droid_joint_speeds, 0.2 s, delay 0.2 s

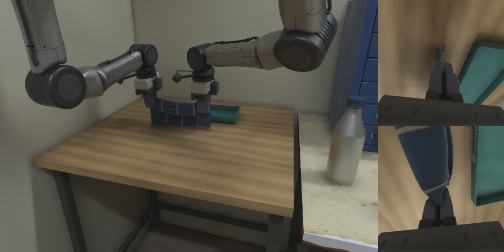R joints 39 10 -80 83 35 -79 -27, 420 32 83, 11 4 -99, 98 15 11, 4. L joints -5 -1 0 105 -1 -93 100, 388 226 84, 12 0 -99, 98 17 12, 4. Torso joints 547. Base. Camera -336 -348 372, 80 46 -38, 49 -87 -3

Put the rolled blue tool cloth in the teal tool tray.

[0.14, -0.10, 0.10, -0.48, 0.10, 0.28, -0.32, 1.00, 0.36, -0.04, 0.00, -0.45, -0.04, 0.21, 0.06, 1.00, 0.001, 0.000, 0.000, 0.00]
